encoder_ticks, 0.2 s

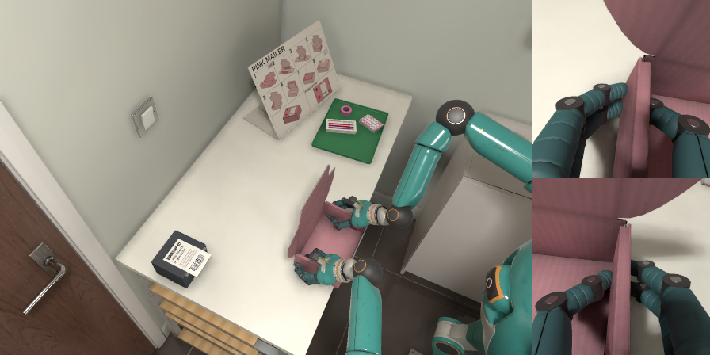R joints 119 46 -122 112 -152 68 26, 598 -139 830, 79 -10 -61, 2 -98 20, 4, tips 0 -16 143, 12 7 146, -12 3 142. L joints 81 47 -68 106 -156 74 -1, 616 83 832, 73 -6 -68, 3 -99 12, 4, tips 0 19 143, 12 0 144, -12 -4 145. Torso joints 421. Base. Camera 488 572 1880, 28 -55 -78, -89 -45 0
3397,2572,659,3325,320,2824,2346,4,0,-16,143,12,7,146,-12,3,142,2968,2580,1275,3257,277,2888,2034,4,0,19,143,12,0,144,-12,-4,145,421,0,0,2048

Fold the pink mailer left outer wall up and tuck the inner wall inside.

3381,2583,662,3326,293,2812,2367,0,0,5,133,12,-18,133,-12,-7,137,2979,2575,1270,3253,285,2900,2020,0,0,-2,134,12,14,135,-12,17,134,420,0,0,2048
